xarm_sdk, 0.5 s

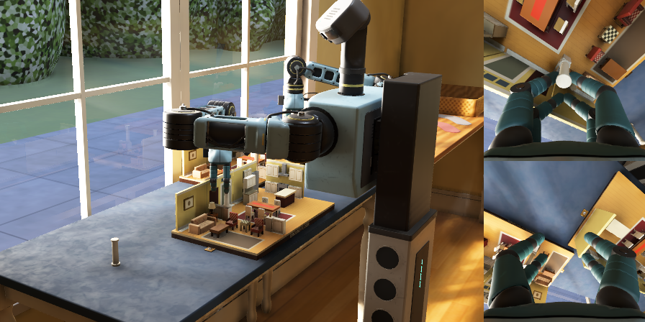R 401 -361 200, 0 0 -100, -50 86 0, 57, tips 19 -36 131, 19 37 131, -19 36 131, -19 -36 131. L 424 36 106, 1 -2 -100, -54 84 -2, 10, tips 19 12 130, 19 -13 131, -19 -7 128, -19 5 128. Base. Camera -562 1486 671, 51 -82 -27, -84 -54 1
right.set_servo_cartesian([401.4, -361.1, 200.0, 179.9, 0.3, -149.8])
right.set_gripper_position(431)
right.move_thumb(18.6, -36.3, 131.2)
right.move_index(18.6, 36.5, 131.0)
right.move_middle(-18.6, 36.3, 130.8)
right.move_ring(-18.6, -36.1, 130.9)
left.set_servo_cartesian([423.8, 36.2, 106.4, -178.6, 0.1, -147.5])
left.set_gripper_position(74)
left.move_thumb(18.6, 12.4, 130.4)
left.move_index(18.6, -13.5, 130.7)
left.move_middle(-18.6, -6.7, 128.5)
left.move_ring(-18.6, 5.1, 128.4)
base.move(0.0, 0.0, 0.0)

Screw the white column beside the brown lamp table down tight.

right.set_servo_cartesian([401.3, -361.2, 200.0, 180.0, 0.3, -149.8])
right.set_gripper_position(433)
right.move_thumb(18.6, -36.2, 131.1)
right.move_index(18.6, 36.2, 131.4)
right.move_middle(-18.6, 36.7, 130.9)
right.move_ring(-18.6, -36.4, 131.0)
left.set_servo_cartesian([424.3, 35.3, 106.9, -178.5, 0.2, -150.8])
left.set_gripper_position(0)
left.move_thumb(18.5, 2.6, 126.3)
left.move_index(18.6, 2.3, 123.7)
left.move_middle(-18.6, 1.6, 124.7)
left.move_ring(-18.6, -3.1, 124.6)
